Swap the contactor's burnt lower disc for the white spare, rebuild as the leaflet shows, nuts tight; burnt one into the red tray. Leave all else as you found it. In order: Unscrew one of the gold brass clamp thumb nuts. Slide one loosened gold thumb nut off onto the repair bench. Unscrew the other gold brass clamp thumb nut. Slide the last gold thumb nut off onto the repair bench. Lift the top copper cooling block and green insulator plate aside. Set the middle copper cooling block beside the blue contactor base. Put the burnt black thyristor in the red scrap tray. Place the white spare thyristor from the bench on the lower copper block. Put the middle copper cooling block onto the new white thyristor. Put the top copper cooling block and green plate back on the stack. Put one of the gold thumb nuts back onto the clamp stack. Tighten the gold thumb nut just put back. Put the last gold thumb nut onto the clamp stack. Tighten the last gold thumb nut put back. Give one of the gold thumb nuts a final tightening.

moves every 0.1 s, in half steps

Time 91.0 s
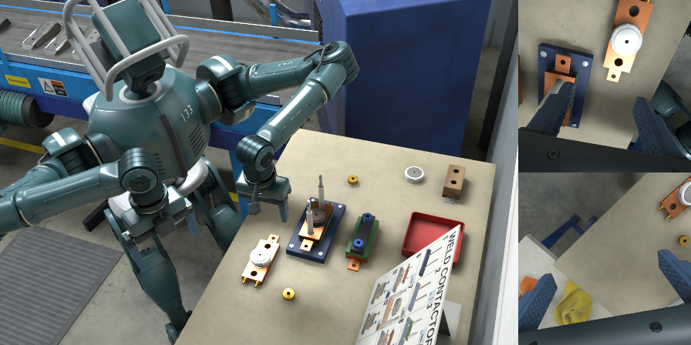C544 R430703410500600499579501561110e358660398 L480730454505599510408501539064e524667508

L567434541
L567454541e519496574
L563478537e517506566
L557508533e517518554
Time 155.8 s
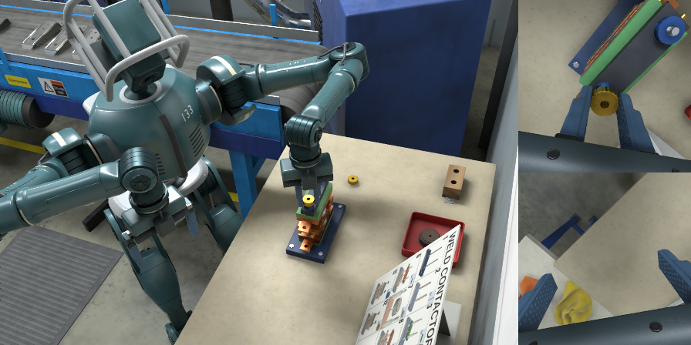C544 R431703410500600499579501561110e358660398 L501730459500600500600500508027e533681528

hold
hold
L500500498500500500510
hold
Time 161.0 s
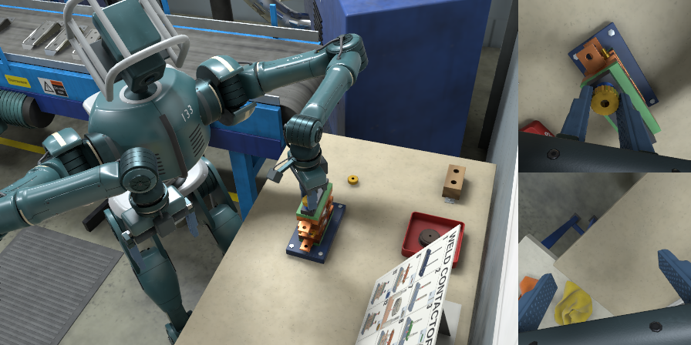C544 R431703410500600499579501561110e358660398 L502731459501600500476500597027e532676529

L498500498500618502500
L498500498500616500500e504512500
L498500498500618500500
L498500500500618500500e502508500
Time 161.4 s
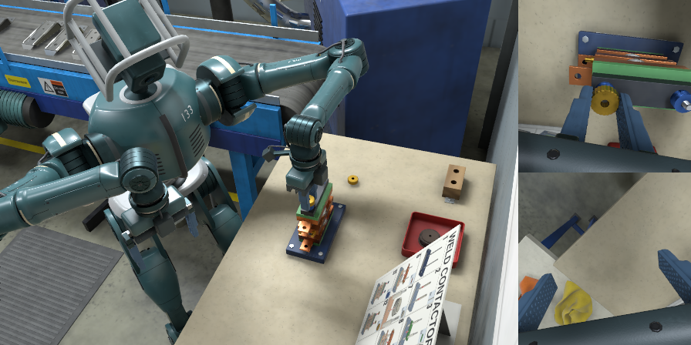C544 R431703410500600499579501561110e358660398 L502731459501600499560500580027e533679528

L498500500500618500500
L500500500500616500500
L500500500500610500500e502510498
L500500500500568500500
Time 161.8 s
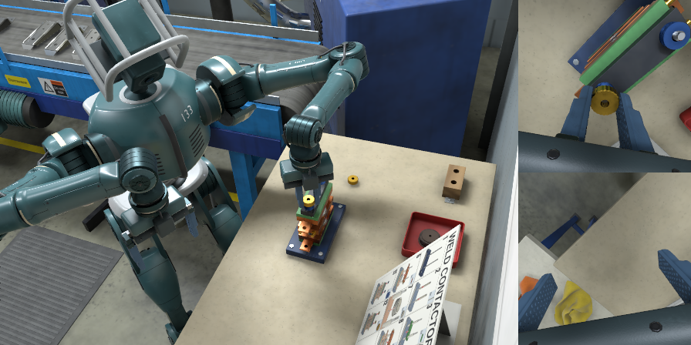C544 R430702410500600499579501561110e358660398 L501731459500600499599500511027e533681528

L500500500500522500500
L500500500500504500500
hold
L500500500500500500515
hold
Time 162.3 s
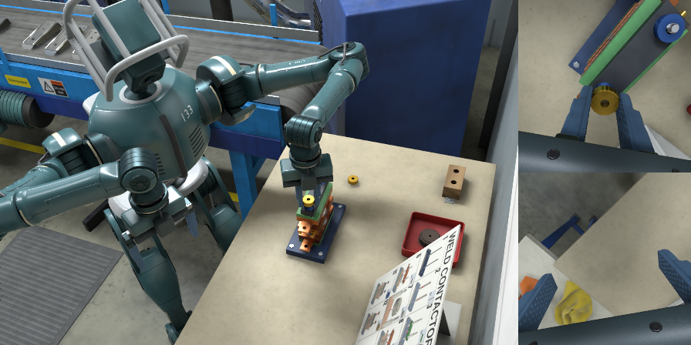C544 R430703410500600499579501561110e358660398 L501731459500600499600500507029e533681528

hold
hold
L500498500
L500490500
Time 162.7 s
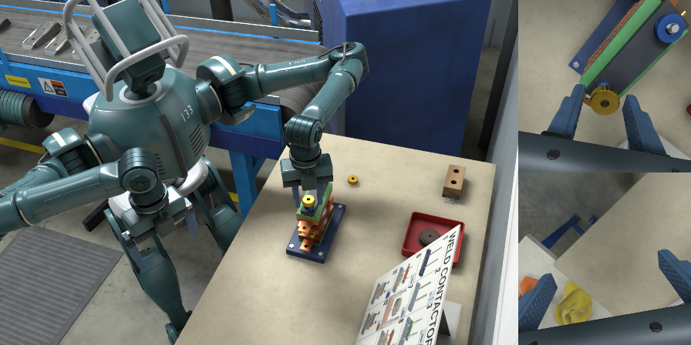C544 R430703410500600499579501561110e358660398 L501730459500600499600500507042e533681528

L500480502
L502464504500496500500
L506454510500488500500
L516456522500472500500
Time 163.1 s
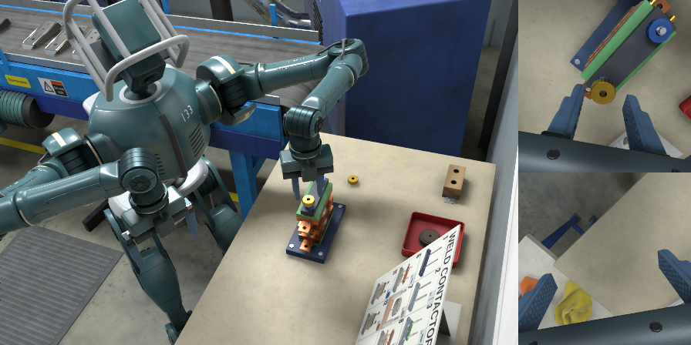C544 R430703410500600499579501561110e358660398 L502723460501600499599499511042e533679529

L525468538500454502500e499488546
L537484559500430502500e501500570
L547496573502410500500e501512586
L553512579502400500500e496524592
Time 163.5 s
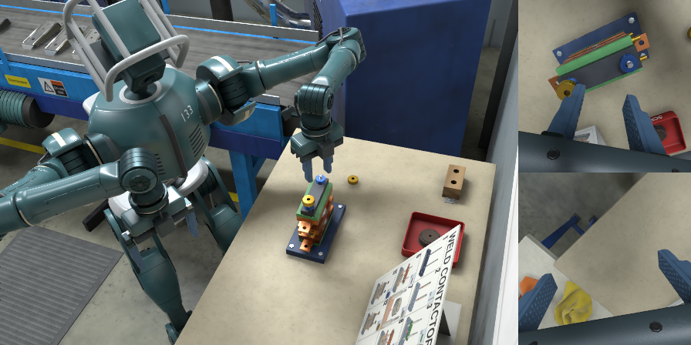C544 R430703410500600499579501561110e358660398 L510719472500600499581500558042e533679543

L553524581500396500500e490534594
L551532579500396500500e484538592
L549540577502396500500
L547548573502396502500
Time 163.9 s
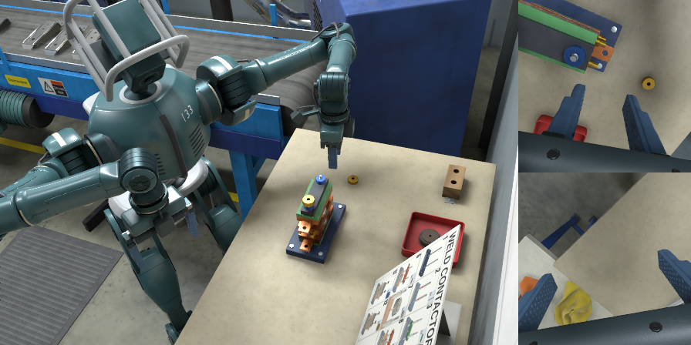C544 R430703410500600499579501561110e358660398 L521726490500600499516501599042e529687564

L545554571502396500500
L541560565502396500500
L539568561500396500500
L533576553500396500500
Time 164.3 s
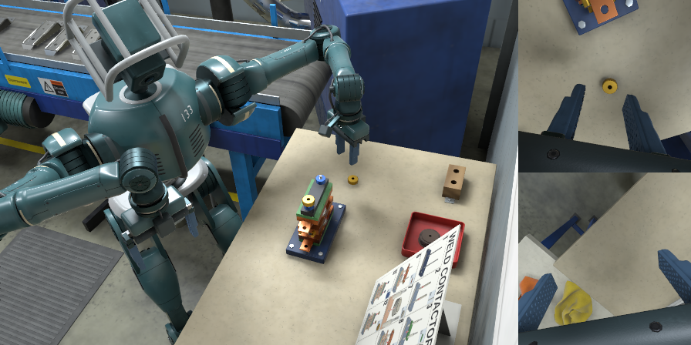C544 R430703410500600499579501561110e358660398 L530739504500600499440501580042e522696579

L527580542502404500500
L518578528502430500500
L510568514500462498500
L504548506500484498500
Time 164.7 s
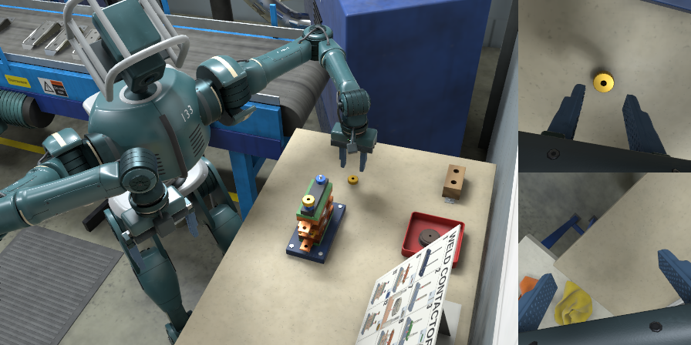C544 R431703410500600499579501561110e358660398 L534756511500600500408500538042e517699585

L500528502
L500512500
L500504500
hold
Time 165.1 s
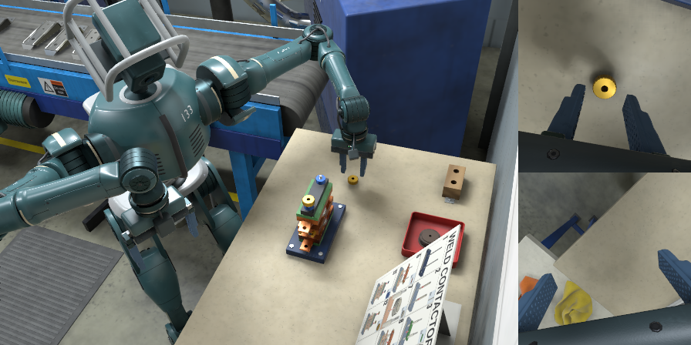C544 R430703410500600499579501561110e358660398 L535760511500600500407500537042e517699585

hold
L500508500
L500518500
L500530502
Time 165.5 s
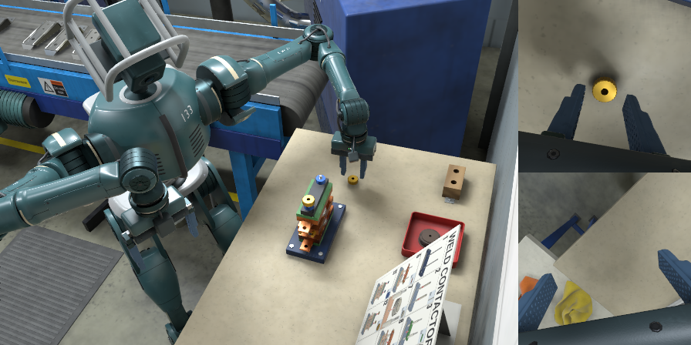C544 R430703410500600499579501561110e358660398 L535763511500600500407500537042e517699585

L500536502
L500530500
L500522500
hold
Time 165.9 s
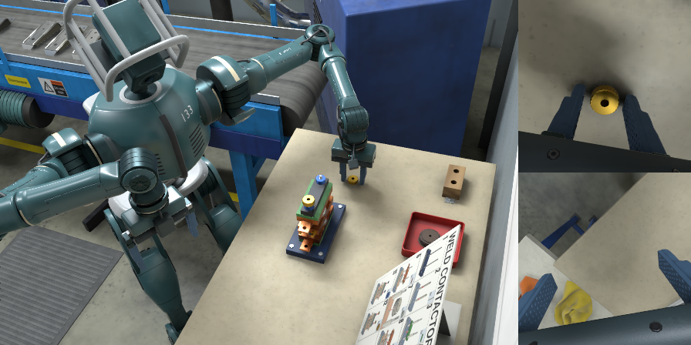C544 R430703410500600499579501561110e358660398 L535769511500600500407500537042e518699584

L500502500
L500500500
hold
L500500500500500500460
L500500500500500500460
L500500500500500500460
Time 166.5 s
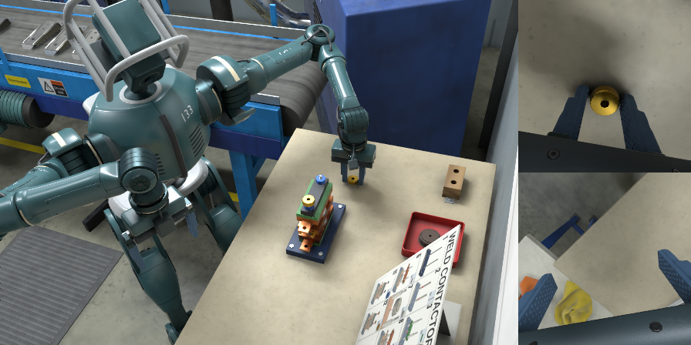C544 R430703410500600499579501561110e358660398 L535769511500600499407500537031e518699584

hold
hold
hold
L500498500
L500490500
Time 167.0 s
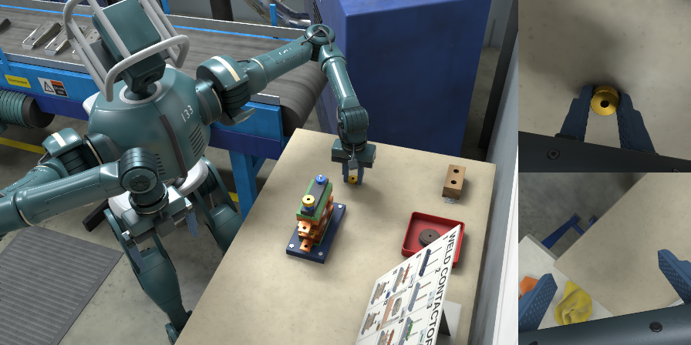C544 R431703410500600499579501561110e358660398 L535768511500600500407500537027e518699584

L500478500500498500500
L500460498500486500500
L498444496500470500500
L496432494500440500500
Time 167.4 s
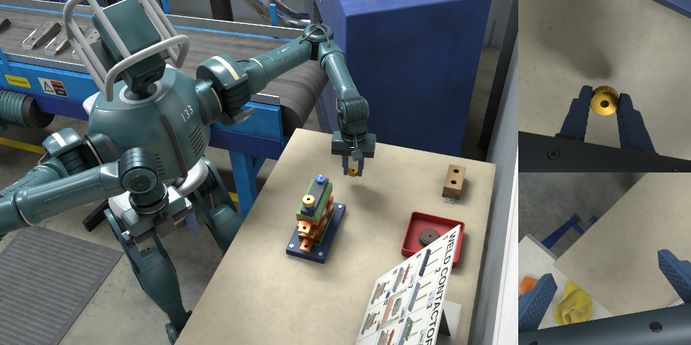C544 R431703410500600499579501561110e358660398 L534758511500600499402501520027e517698585

L492428492500412500500
L488430486500400500500
L484432480500396500500
L480434474500396502500
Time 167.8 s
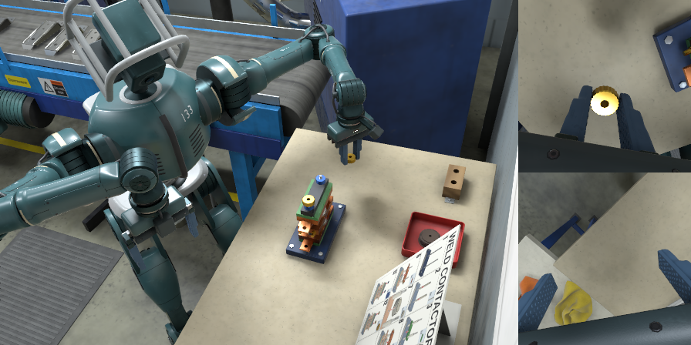C544 R430703410500600499579501561110e358660398 L531743507501600499415500447027e519697583

L478438472500396502500
L475442466500396500500
L469446459500394500500
Re502500500 L465454455500394502500e529474448
